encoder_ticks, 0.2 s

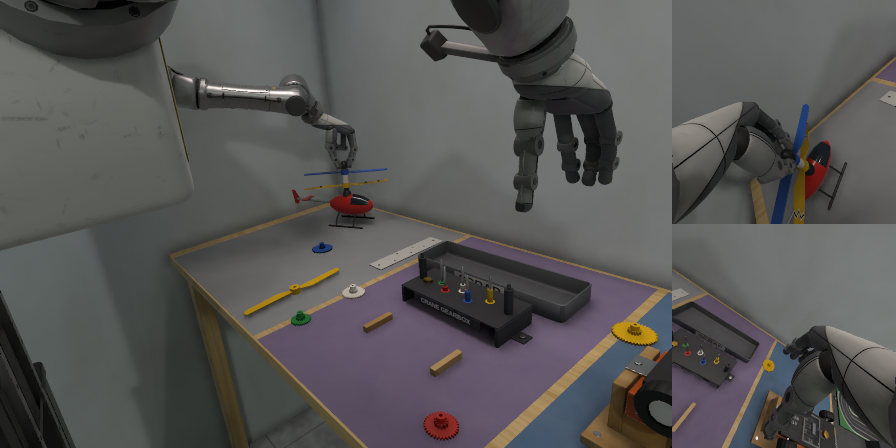R joints 58 72 -55 135 -129 82 -103, 482 -214 273, 0 0 -100, 100 0 0, 104, tips 9 -10 133, 25 112 135, 7 113 135, -11 113 131. L joints 33 72 -45 93 60 -44 27, 677 502 177, 0 0 -100, -99 10 0, 11, tips 16 -37 134, 26 -64 135, 6 -64 135, -11 -44 68. Torso joints 813. Base. Camera 37 -474 424, 49 80 -34, 83 -55 -12
2703,2868,1425,3588,584,2980,871,104,9,-10,133,25,112,135,7,113,135,-11,113,131,2429,2871,1539,3110,2735,1544,2355,11,16,-37,134,26,-64,135,6,-64,135,-11,-44,68,813,0,0,2048

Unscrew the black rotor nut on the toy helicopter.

2703,2868,1425,3587,584,2980,870,104,9,-10,133,25,112,135,7,113,135,-11,113,131,2409,2850,1554,3128,2618,1491,2525,0,17,-48,131,25,-58,133,7,-58,133,-11,-44,66,813,0,0,2048
